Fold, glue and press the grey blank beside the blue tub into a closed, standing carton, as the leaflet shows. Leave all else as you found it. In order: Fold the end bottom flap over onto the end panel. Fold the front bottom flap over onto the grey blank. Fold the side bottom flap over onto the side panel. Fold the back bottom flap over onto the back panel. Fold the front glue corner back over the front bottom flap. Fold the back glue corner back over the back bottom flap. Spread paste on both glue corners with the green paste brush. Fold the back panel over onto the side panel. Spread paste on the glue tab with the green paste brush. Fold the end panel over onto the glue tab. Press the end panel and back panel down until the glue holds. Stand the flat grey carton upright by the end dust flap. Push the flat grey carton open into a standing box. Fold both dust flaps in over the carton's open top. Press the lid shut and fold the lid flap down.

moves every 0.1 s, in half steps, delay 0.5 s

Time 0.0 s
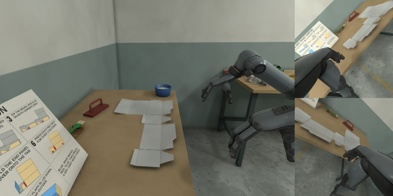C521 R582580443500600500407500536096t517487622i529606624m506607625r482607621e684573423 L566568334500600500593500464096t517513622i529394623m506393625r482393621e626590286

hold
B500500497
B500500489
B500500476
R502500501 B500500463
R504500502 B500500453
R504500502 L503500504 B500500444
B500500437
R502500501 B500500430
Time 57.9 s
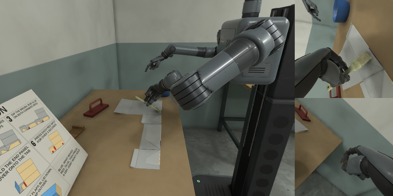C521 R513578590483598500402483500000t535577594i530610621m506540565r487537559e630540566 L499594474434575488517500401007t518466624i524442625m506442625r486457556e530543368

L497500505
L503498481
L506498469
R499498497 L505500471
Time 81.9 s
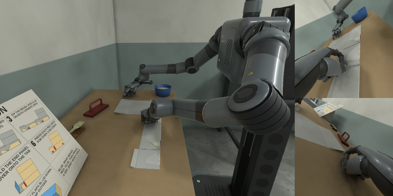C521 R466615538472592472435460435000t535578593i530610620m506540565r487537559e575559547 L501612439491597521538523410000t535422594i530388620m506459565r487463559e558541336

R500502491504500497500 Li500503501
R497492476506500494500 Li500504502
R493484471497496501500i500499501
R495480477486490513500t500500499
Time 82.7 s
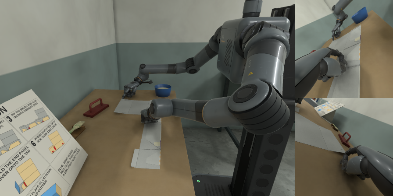C521 R466614535474593473435463434000t535575597i529608621m506540565r487537559e576559548 L501611440491597522538524410000t535422594i530389620m506459565r487463559e558541336

R515472485493480505500
R518472485494480503500 Li499505502
R535470485495488502500i500501500
R564466483498496499500e582520533 Li499506503
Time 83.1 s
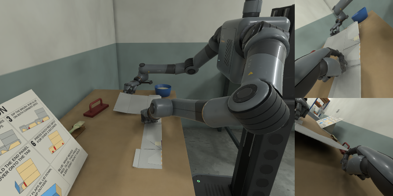C521 R467608529468584457450446432000t535577595i529608621m506540565r487537559e574560545 L501611440491597522538524410000t535422594i530389620m506459565r487463559e558541336

R583460477501500498500
R585454469501502498500
R579452463501502498500
R575452459504500497500 L499512497
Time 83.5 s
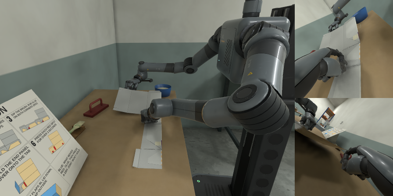C521 R470602526471581450460442429000t535577595i529609621m506540565r487537559e573559546 L501612440491597522538524410000t535422594i530389620m506459565r487463559e558541336

R575456454505500496500
R575458454505502496500
R565458447507502495500e563474523
R551454436508502493500e542468523
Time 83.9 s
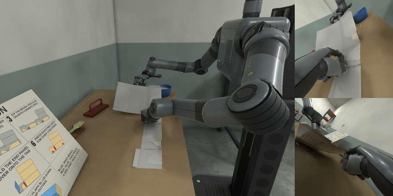C521 R489592519471582451459443429000t535577595i530610621m506540565r487537559e598562554 L501611440491597522538524410000t535422594i530390621m506459565r487463559e558541336

R530454425510504494500
R510456414511506492500
R499468427508506493500 L499494497
R496482450505506496500 L499472497
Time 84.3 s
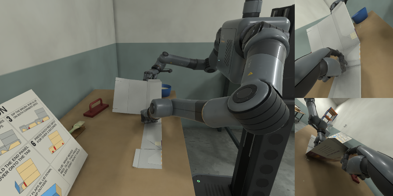C521 R504583511472585455456447427000t535577595i530610621m506540565r487537559e611560557 L501611440491597522538524410000t535422594i530390621m506459565r487463559e558541336

R497490464503504499500 L481450497504500502500i500505501
R500492466503502499500 L460436494517500507500i500499499
R500494466503502499500 L446436491525498509500i500496498
R499496465503504499500 L440438490528498511500i501495498
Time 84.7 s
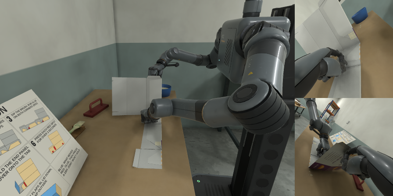C521 R509573493476590464450457425000t535577595i530610621m506540565r487537559e613554562 L501611439491597521538523410000t535422594i529390621m506459565r487463559e558540335

R498496467501504498500 L443444492526500512500
R499498472501502498500 L449450493522498510500e452406513
R499500477503502499500 L454454493520498509500e459424516
R498502474503502499500 L451448494522498510500e468446517
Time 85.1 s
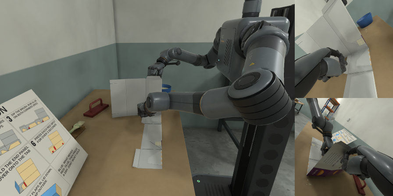C521 R509572486476591466448459425000t535577595i530610621m506540565r487537559e610554561 L495600439488595528537531412000t535422594i529394622m506459565r487463559e557534334

R498502470503502499500 L451444494524500511500e479468514
R501500478501502498500 L463462496517500507500
L488486500508502502500
hold
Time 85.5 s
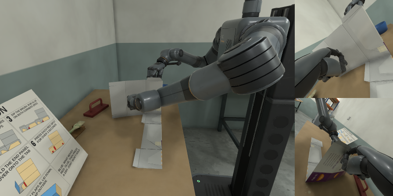C521 R509571479477592469446461426000t535577595i530610621m506540565r487537559e605557559 L482587438480586547534551421000t535422594i530390620m506459565r487463559e547514335

hold
hold
hold
L498502499
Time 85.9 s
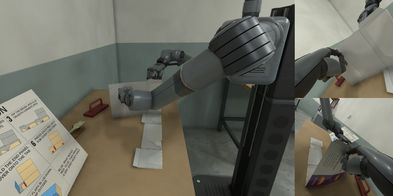C521 R508571475477593470444462426000t535577595i530610621m506540565r487537559e602559557 L475579438477579557531561427000t535422594i530390620m506459565r487463559e544510337

L498502499
hold
hold
R499506477 L502504483500496500500
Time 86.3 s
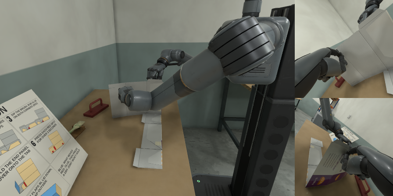C521 R509571475477593470444462426000t535577595i530610621m506540565r487537559e602559557 L475579438476579557531562427000t535422594i530390620m506459565r487463559e544510337

R498510453 L505512466498494499500
R498514437 L504526450496496498500
R497520435 L502536442
R496528436 L498546442498500499500
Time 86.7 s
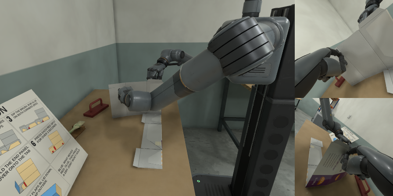C521 R509571475477593470444462426000t535577595i530610621m506540565r487537559e602559557 L475579438476579557531562427000t535422594i530390620m506459565r487463559e544510337

R497528446 L497554446495500497500
R500506496 L498560449491500495500
R502482551 L499562452485500494500e489504508
R503470579 L501562460480500491500
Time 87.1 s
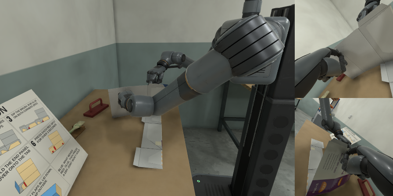C521 R508575463478593470444463426000t535577595i530610621m506540565r487537559e597565551 L475584428475580555533560427000t535422594i530390620m506459565r487463559e547509335

R502470583501502498500 L501556469480500491500
R497484585505512496500 L501544473481500492500
R493500583507524492500 L500528475486500492500
R492506582507528492500e540490510 L501520478488500493500
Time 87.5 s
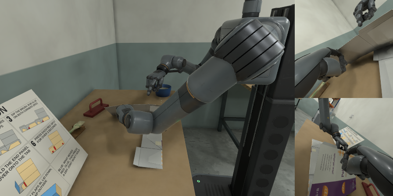C521 R508576461477593470444462426000t535577595i530610621m506540565r487537559e597566550 L475597416478584550535554424000t535422594i530390620m506459565r487463559e546511335

R491508584507530492500 L502520480489500496500
R488508585508530490500 L500520484489500496500
R488508585508530490500 L499520481488500493500
R487508582508528490500 L499514477489500494500
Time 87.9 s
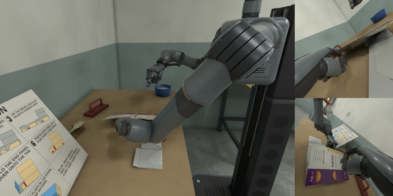C521 R507573480478594474437466430000t535577595i530610621m506540565r487537559e604558558 L475606410483591538538542417000t535422594i530390620m506459565r487463559e544511337

R487508582508528490500 L499508472493500496500
R488506580508530490500 L498504470496500498500
R488506576507528492500 L499496468i500501501
R490504547505518496500 L505470473495500497500
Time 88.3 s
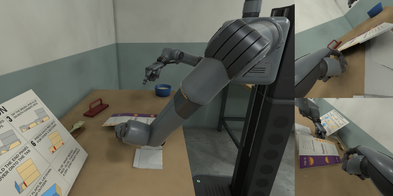C521 R505574498479596483421473445000t535577595i530610621m506540565r487537559e611556560 L475611406487594530539533414000t535422594i530390620m506459565r487463559e542511338

R496502516 L507440479489500494500i500501501
L510426485488500493500
L510424485488500493500e529438489
L510424485488502493500e532450488
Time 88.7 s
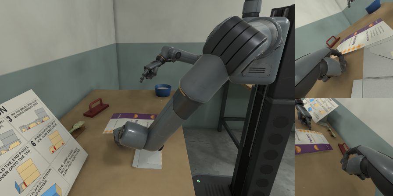C521 R503576514483598491410481460000t535577595i530610621m506540565r487537559e613554561 L475612400488596527540529413000t535422594i530389620m506459565r487463559e542509339

L510430485488502493500e531458489
L506456489
hold
hold
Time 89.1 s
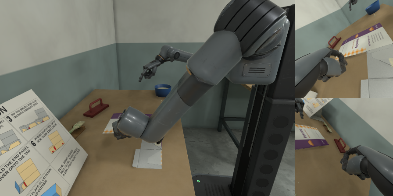C521 R502576518484598493408482464000t535577595i530610621m506540565r487537559e613554562 L476600395491598519541521411000t535422594i530390621m506459565r487463559e546499336

L499500502
hold
R502498501
L502498501
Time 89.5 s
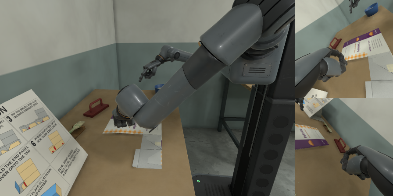C521 R502576518484598493408482464000t535577595i530610621m506540565r487537559e613554562 L478588392494599513541514410000t535422594i530390621m506459565r487463559e552491334

R500500500 L502496501
hold
hold
hold
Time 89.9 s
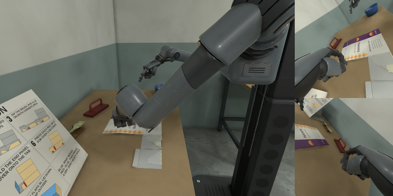C521 R502576518484598493408482464000t535577595i530610621m506540565r487537559e613554562 L478588392494599513541514410000t535422594i530390621m506459565r487463559e552491334

Lt500502502
Lt499516516i500501501m500502512r500500501
Lt493548531i500502502m500489540r500499503
Lt486574527i500503502m500458556r500499504
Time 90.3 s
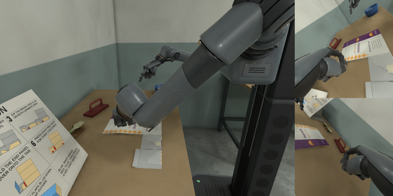C521 R502576518484598493408482464000t535577595i530610621m506540565r487537559e613554562 L478587392494599513541514410000t535422594i530390621m506459565r487463559e552490334

Lt485571513i500503502m500435545r500498506
Lt488548499m500444520
Lt493524495m500469502r500498503
Lm500489499
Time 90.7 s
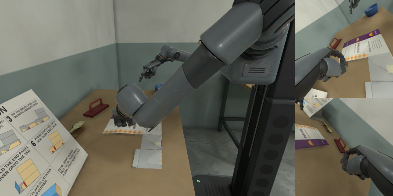C521 R502576518484598493408482464000t535577595i530610621m506540565r487537559e613554562 L478588392494599513541514410000t534438611i529390622m506462580r487462560e552490334

hold
hold
hold
hold
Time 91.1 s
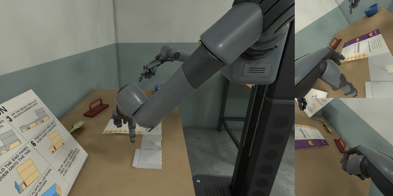C521 R502576518484598493408482464000t535577595i530610621m506540565r487537559e613554562 L478588392494599513541514410096t518509623i529395624m506397625r487460566e552490334

hold
L477488513t500495502i500501501m500501500e486500508
L457476524t500487502i499507501m500506500e473506515
L463480521t500482502i499512501m500512500e480504512
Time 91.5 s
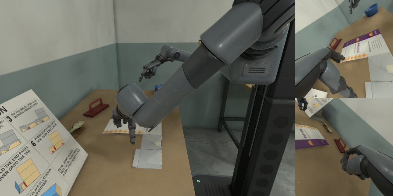C521 R502576518484598493408482464000t535577595i530610621m506540565r487537559e613554562 L478588392494599513541514410096t517513622i529395624m506393625r487460566e552490334

Li499513500m500511500e494502503
L500498500500500500500t500491500i499510500m500511500
Lt500490500i499510500m500512500
Lt500487500i499511500m500512500
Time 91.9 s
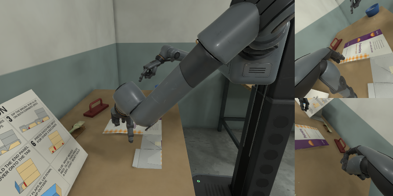C521 R502576518483598493408482464000t535577595i530610621m506540565r487537559e613554562 L474585395494599513541514410095t517508623i529398625m506395625r487460566e549491336

Lt500489500i499511500m500512500
Lt500491500i499511500m500512500
L500502500t500492500i499511500m500512500
Lt500498500i499506500m500506500
